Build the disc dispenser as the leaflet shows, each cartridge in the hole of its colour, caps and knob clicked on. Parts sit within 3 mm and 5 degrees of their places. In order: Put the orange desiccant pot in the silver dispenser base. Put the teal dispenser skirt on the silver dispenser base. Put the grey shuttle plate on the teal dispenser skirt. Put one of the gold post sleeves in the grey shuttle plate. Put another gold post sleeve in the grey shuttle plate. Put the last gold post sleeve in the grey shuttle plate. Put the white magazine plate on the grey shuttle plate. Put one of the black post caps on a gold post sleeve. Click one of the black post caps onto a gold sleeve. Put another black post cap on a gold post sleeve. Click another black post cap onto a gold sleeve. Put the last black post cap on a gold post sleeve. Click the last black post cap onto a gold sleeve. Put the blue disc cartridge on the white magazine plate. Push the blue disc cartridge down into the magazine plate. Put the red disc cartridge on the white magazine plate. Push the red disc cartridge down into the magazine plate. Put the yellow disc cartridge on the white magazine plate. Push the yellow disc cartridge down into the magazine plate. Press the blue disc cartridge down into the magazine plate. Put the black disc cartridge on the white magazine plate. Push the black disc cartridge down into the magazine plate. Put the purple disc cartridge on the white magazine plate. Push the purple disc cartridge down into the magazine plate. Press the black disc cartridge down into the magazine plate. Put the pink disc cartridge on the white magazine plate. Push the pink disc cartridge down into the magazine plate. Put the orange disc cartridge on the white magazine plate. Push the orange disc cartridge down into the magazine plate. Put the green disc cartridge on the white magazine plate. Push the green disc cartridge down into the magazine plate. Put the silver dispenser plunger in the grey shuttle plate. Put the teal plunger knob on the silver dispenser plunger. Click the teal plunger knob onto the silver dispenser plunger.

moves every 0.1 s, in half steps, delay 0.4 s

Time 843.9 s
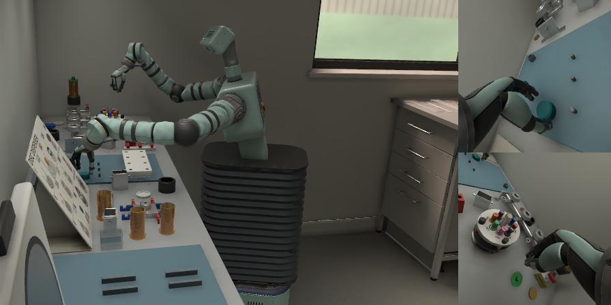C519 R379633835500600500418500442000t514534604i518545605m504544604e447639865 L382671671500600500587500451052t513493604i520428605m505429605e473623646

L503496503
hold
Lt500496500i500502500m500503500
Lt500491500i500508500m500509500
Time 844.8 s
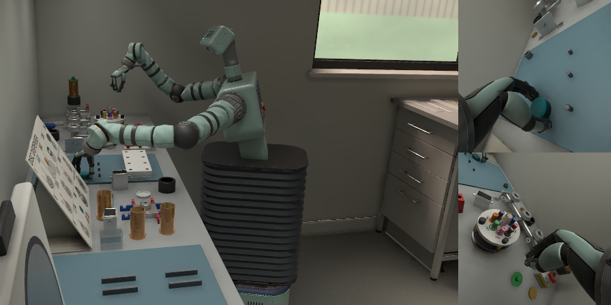C519 R379633835500600500418500442000t514534604i518545605m504544604e447639865 L382675671500600500587500451045t513490604i520431605m505432606e473625646

Lt500490498i499507499m500506498
L503492503t500488498i499507499m500507498
L503472505
L502452513t501488498
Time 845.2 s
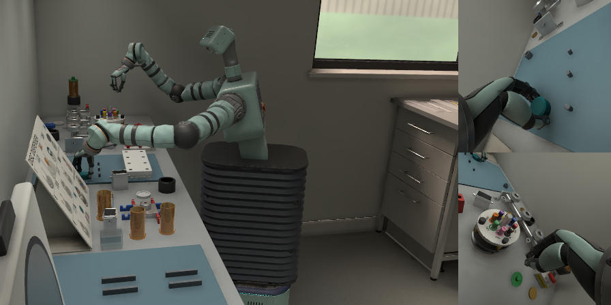C519 R379633835500600500418500442000t514534604i518545605m504544604e447639865 L382675671500600500587500451036t513485605i520436606m505437606e473625646

L500440542
L499436568
L497444587
L499456596
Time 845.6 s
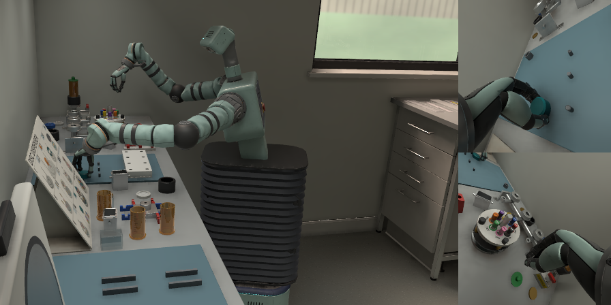C519 R379633835500600500418500442000t514534604i518545605m504544604e447639865 L382673671500600500587500451032t513484604i520440605m505439605e473624646

L498464599
L497468601
L498470599
L500470600
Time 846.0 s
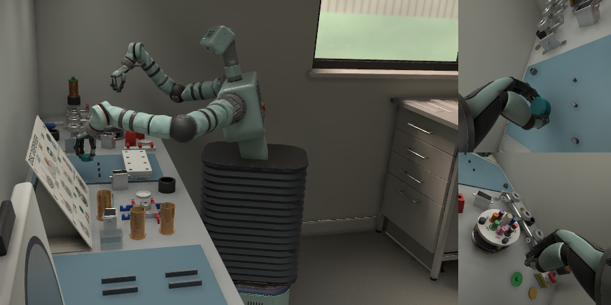C519 R379633836500600500418500442000t514534604i518545605m504544604e447639865 L381660684500600500587500451031t513484604i520440605m505439605e470620648

L499470602
L497470601
L497470601
L498470599
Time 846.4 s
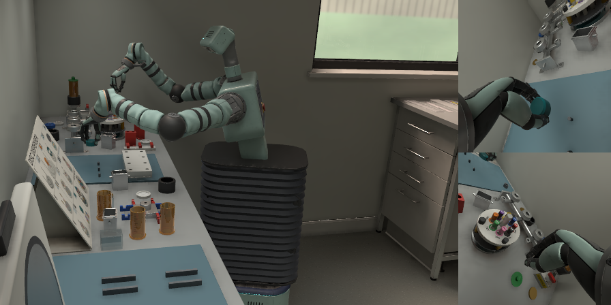C519 R379633835500600500418500442000t514534604i518545605m504544604e447639865 L380654706500600500587500451031t513484604i520440605m505439605e460620653

L498470599
L498470599
L499470602
L498470599
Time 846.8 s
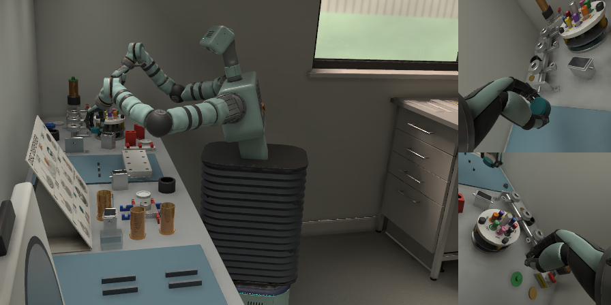C519 R379633836500600500418500442000t514534604i518545605m504544604e447639865 L379648729500600500587500451031t513484604i520440605m505439605e448620664

L498470599
L498472599
L498470598
L498470598
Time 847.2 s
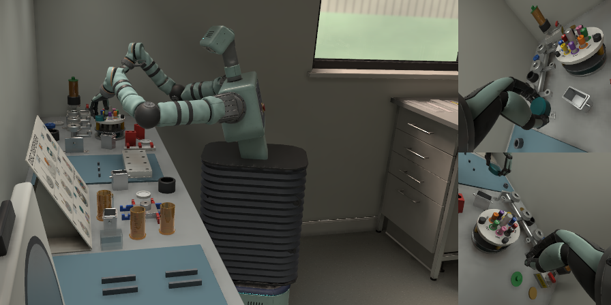C519 R379633836500600500418500442000t514534604i518545605m504544604e447639865 L378642751500600500587500451031t513484604i520440605m505439605e437618679

L498472599
L498476598
L498486591
L500502579
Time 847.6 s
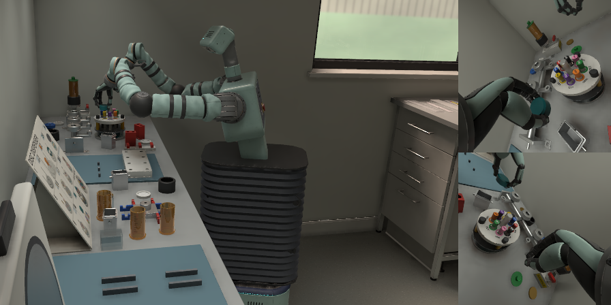C519 R379633836500600500418500442000t514534604i518545605m504544604e447639865 L377636774501600500587499451031t513484604i520440605m505439605e429613698

L500518548
L501526517
L502522501
L501514496
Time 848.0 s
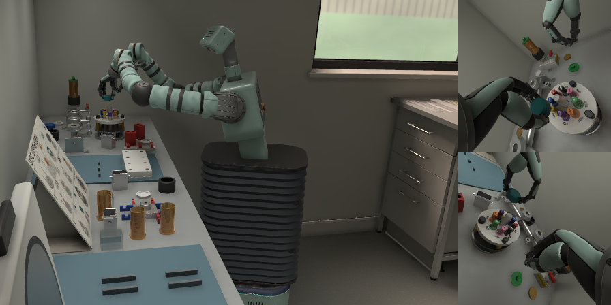C519 R379633836500600500418500442000t514534604i518545605m504544604e447639865 L376632796501600500587499451031t513484604i520440605m505439605e427608720

L501506496
L503502497
hold
hold
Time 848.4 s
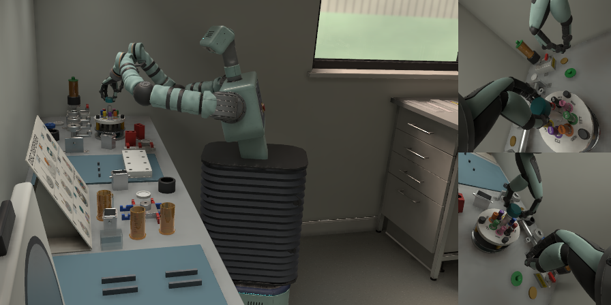C519 R379633836500600500418500442000t514534604i518545605m504544604e447639865 L375637803500600500587500451031t513484604i520440605m505439605e428611726

hold
hold
hold
L504498495
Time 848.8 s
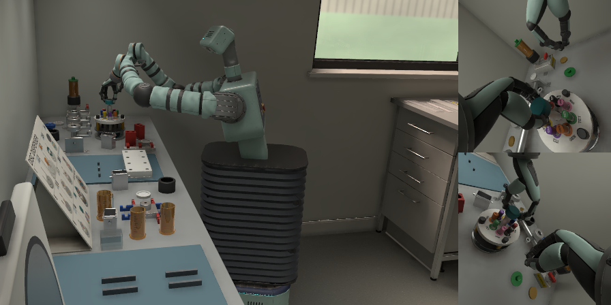C519 R379633836500600500418500442000t514534604i518545605m504544604e447639865 L375638803500600500587500451031t513484604i520440605m505439605e428612725

L504498493
hold
hold
L502496499
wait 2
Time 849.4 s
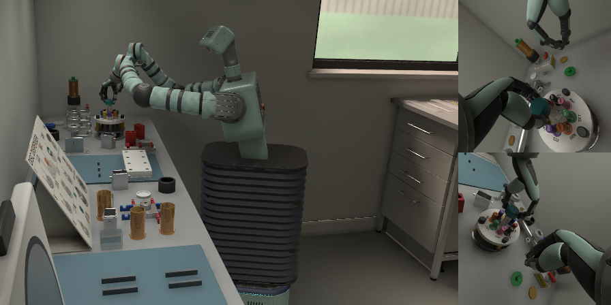C519 R379633836500600500418500442000t514534604i518545605m504544604e447639865 L375639802500600500587500451031t513484604i520440605m505439605e428612725

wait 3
L503502497
L503508497
L502510499
L502510499
L502510499
L502508499
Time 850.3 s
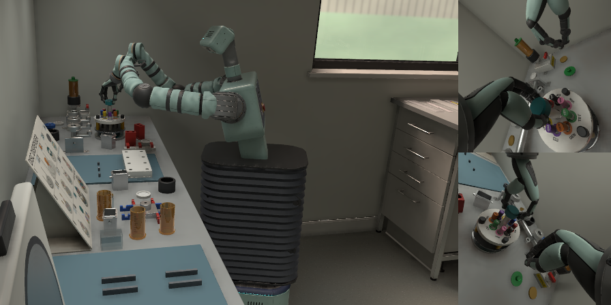C519 R379633836500600500418500442000t514534604i518545605m504544604e447639865 L375639802500600500587500451031t513484604i520440605m505439605e428612725

L503504497
hold
hold
hold
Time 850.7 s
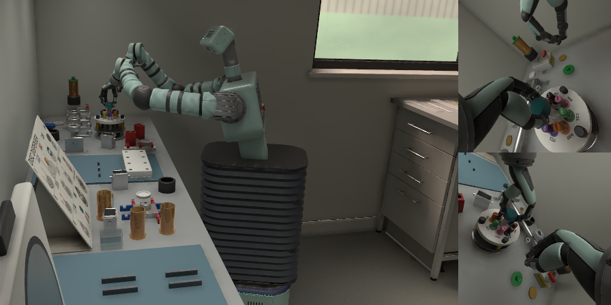C519 R379633836500600500418500442000t514534604i518545605m504544604e447639865 L375642802500600500587500451031t513484604i520440605m505439605e428614724

Lt500494499i500503499m500503499
Lt500501500i500501500m500501500
Li500499500m500499500
Lt500501500i500498500m500498500
Lt500501500i500497500m500497500
Lt500503500i500497500m500497500
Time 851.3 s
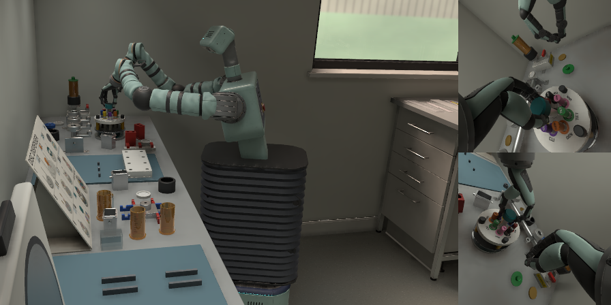C519 R379633836500600500418500442000t514534604i518545605m504544604e447639865 L375643802500600500587500451032t513484604i520439605m505439605e427614724

Lt500507500i500492500m500492500
R502496494 L502494499t500506500
R500496479 L502478499
R500494458 L504460495
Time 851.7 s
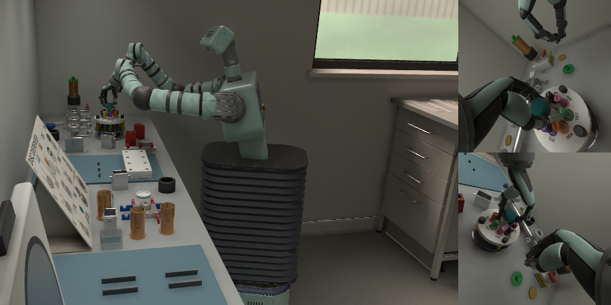C519 R379633836500600500418500442000t514534604i518545605m504544604e447639865 L375643802500600500587500451036t513486604i520437605m505437605e427614724

R500494437 L502444480
R498494422 L501440461
R497494412e479498444 L498452435
R496494409 L495470413
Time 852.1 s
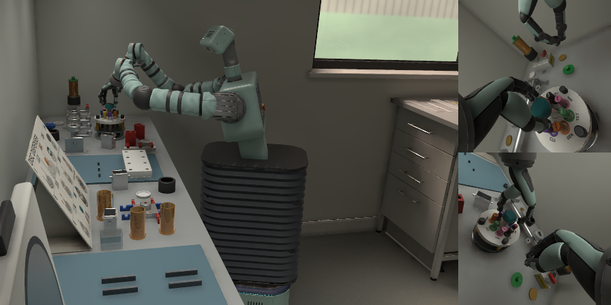C519 R378633834500600500418500442000t514534604i518545605m504544604e447639864 L375641802500600500587500451049t513492604i520430605m505430605e428613725

R495496413 L493484404
R496500422 L495492405
R500510450 L496496409
R502520478 L496498413498500499500
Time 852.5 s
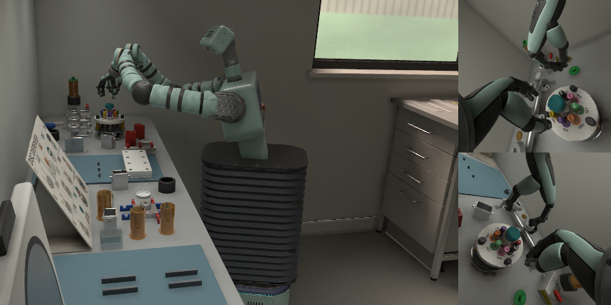C519 R377633818500600500418500442000t514534604i518545605m504544604e443638855 L375630794500600500587500451050t513492604i520430605m505429605e427608718

R504514495 L499498433
L499496454
L500498477
L502496494
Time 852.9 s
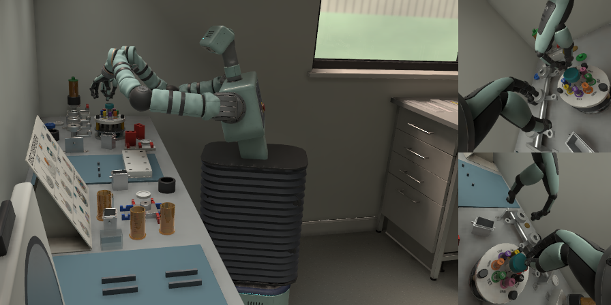C519 R376634802500600500418501442000t514534604i518545605m504544604e441637846 L373629773500600501587501450050t513492604i520430605m505429605e429610701

L502496501
hold
hold
hold
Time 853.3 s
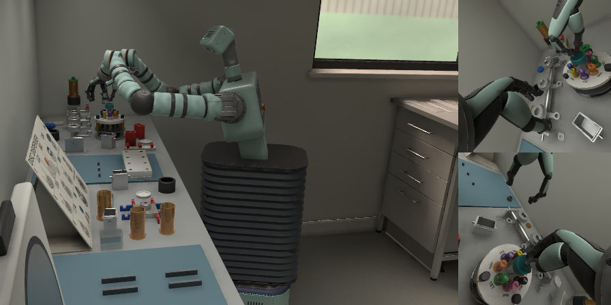C519 R376636801500600500418500442000t514534604i518545605m504544604e441639846 L372629762500600500587500450050t513492604i520430605m505429605e431611692

L503496503
R503496503
hold
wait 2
R502508501
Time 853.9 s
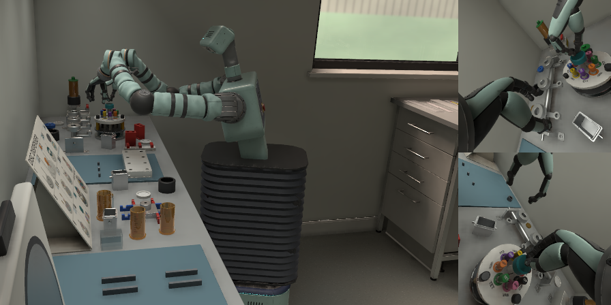C519 R376636801500600500418500442000t514534604i518545605m504544604e441639846 L372629762500600500587500451050t513492604i520429605m505429605e431611692

R501518502
R503520503
R504518501
R502522501 L502498501
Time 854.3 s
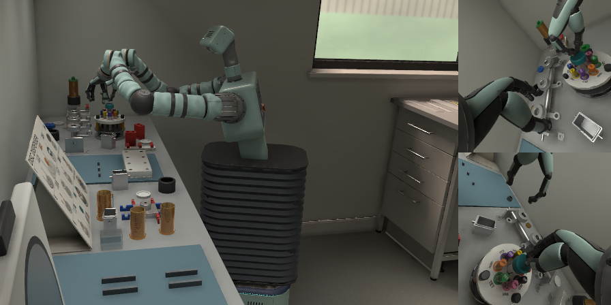C519 R376637802500600500418500442000t514534604i518545605m504544604e441639846 L372629762500600500587500451050t513492604i520430605m505429605e431611692

R500530500t499500500i499498499
R498530501i499497498
Rt499500499
Ri500496498
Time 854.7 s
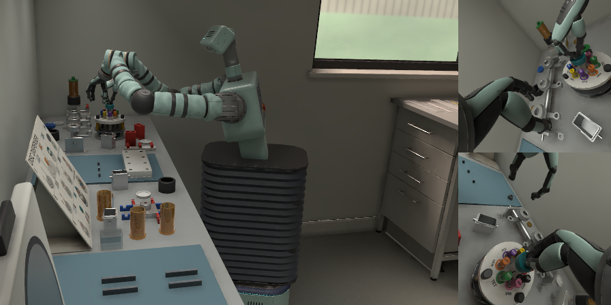C519 R376639802500600500418499442000t514535604i518545605m504544604e442641847 L373628762500600500587500451050t513492604i520430605m505429605e431611693

R496526501i500498499
R498514501t499498501i501498500
R498500501e500504494
R499486502t499500502i500500501
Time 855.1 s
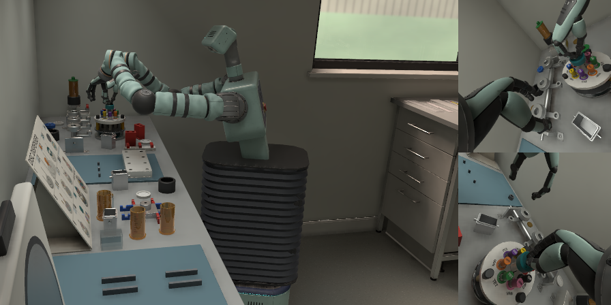C519 R377640802500600500419499442000t513535603i517544604m504544604e442642847 L373629762500600500587500451050t513492604i520430605m505429605e431611693

R502474501
R506474502t500503501
Rt500502499
R506494500t500501499
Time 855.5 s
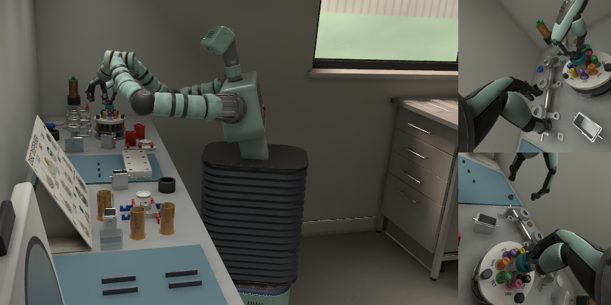C519 R376640802501600500419501442000t513533604i518543604m504544604e442642846 L372629762500600500587500451050t513492604i520430605m505429605e431611693

hold
hold
hold
R502498501
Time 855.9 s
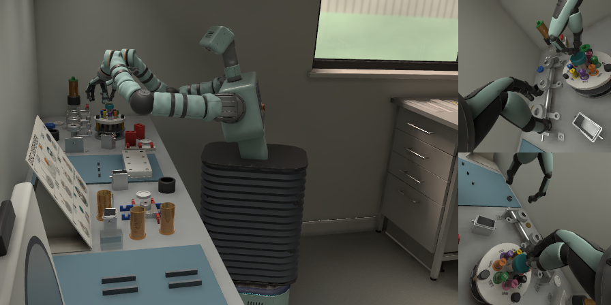C519 R376636802500600500418500442000t512535605i518544605m504544604e441639846 L372629762500600500587500451050t513492604i520430605m505429605e431611692

hold
hold
hold
R504494520t501493500i502507500m502508501
R505490545t501487500i502513500m502513501
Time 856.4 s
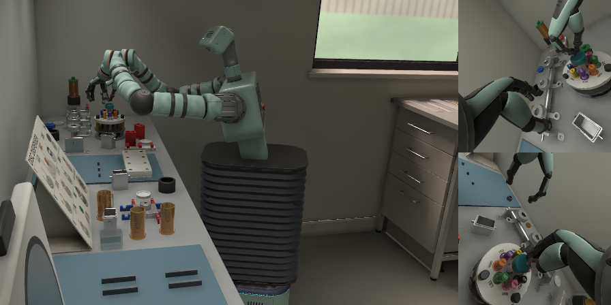C519 R376637802500600500418500442000t512534604i518544605m504544604e441639846 L372629762500600500587500451050t513492604i520430605m505429605e431611693

R507484567t501483500i502518500m501517501
R510482584t500481500i501519500m500518500
R510480593t500484500i501515500m500515500e512496543
R510480593t500490500
R509480590
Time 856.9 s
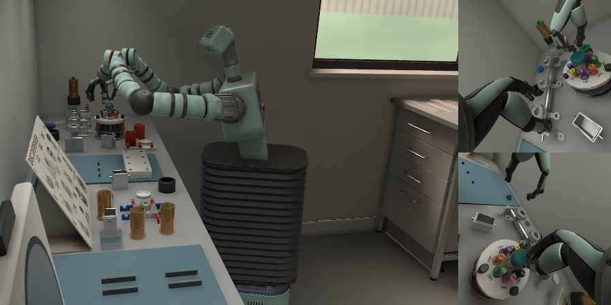C519 R376636807500600500418500442008t513529604i519550605m505550605e442639849 L372629762500600500587500451050t513492604i520430605m505429605e431611693

R509480584
R507484567
R507488548
R503492524
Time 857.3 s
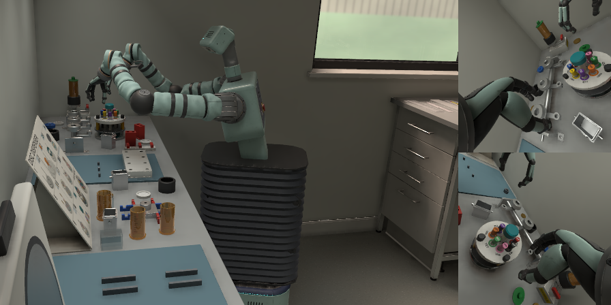C519 R377632826500600500419500442047t513510604i520569605m505569605e445638860 L372629762500600500587500451050t513492604i520430605m505429605e431611692

hold
hold
hold
hold
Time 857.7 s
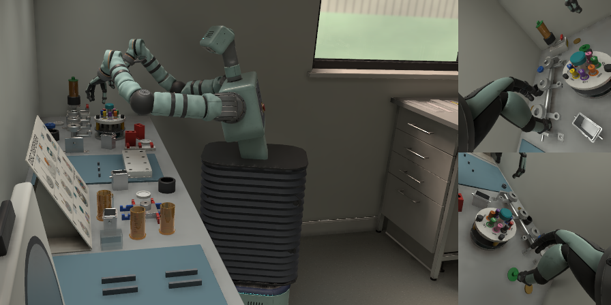C519 R379629842500600500418500442050t513508604i520570605m505571605e448635868 L372629762500600500587500451050t513492604i520430605m505429605e431611692

hold
R505496497
hold
hold
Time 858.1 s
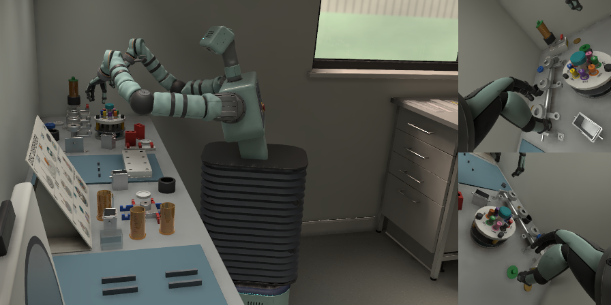C519 R378629842500600500418500442050t513508604i520570605m505571605e448635868 L372629762500600500587500451050t513492604i520430605m505429605e431611693

hold
hold
hold
hold
hold
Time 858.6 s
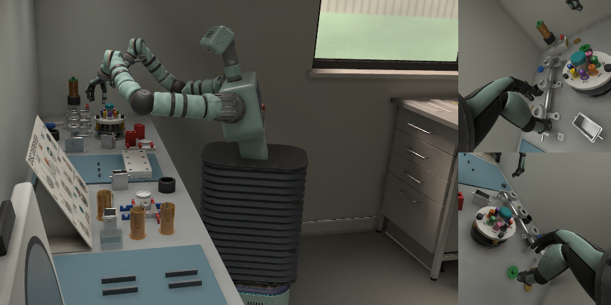C519 R379629842500600500418500442050t513508604i520570605m505571605e448635868 L372629762500600500587500451050t513492604i520429605m505429605e431611693

hold
hold
hold
hold
